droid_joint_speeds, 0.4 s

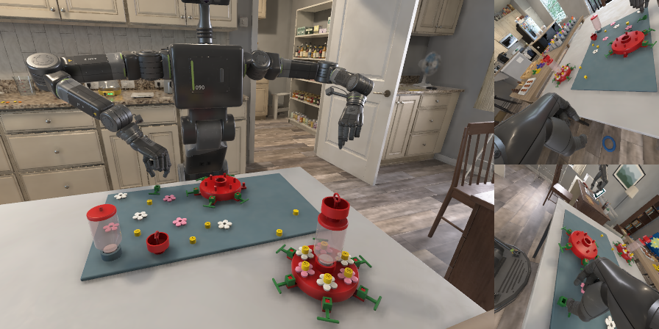R joints 81 80 -111 128 84 -32 -25, 295 -229 74, 0 1 -100, 39 92 1, 15, tips 15 26 124, 15 69 125, 6 44 74, -10 40 66, -22 39 60. L joints 36 85 -41 100 108 -55 -41, 411 412 165, 0 -1 -100, -70 71 -1, 16, tips 15 -25 125, 15 -69 125, 6 -43 74, -10 -41 65, -22 -39 60. Torso joints 331. Base. Camera 1160 -195 462, -87 29 -39, 31 95 2

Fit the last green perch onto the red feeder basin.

[-0.07, 0.00, -0.02, -0.06, 0.02, 0.06, -0.10, 0.84, 0.000, 0.000, 0.000, 0.000, 0.000, 0.000, 0.000, 0.000, 0.000, 0.000, 0.000, 0.000, 0.000, 0.000, 0.000, 0.00, 0.00, 0.00, 0.00, 0.00, 0.00, 0.00, 0.83, 0.000, 0.000, 0.000, 0.000, 0.000, 0.000, 0.000, 0.000, 0.000, 0.000, 0.000, 0.000, 0.000, 0.000, 0.000, 0.000, 0.000, 0.000, 0.000]
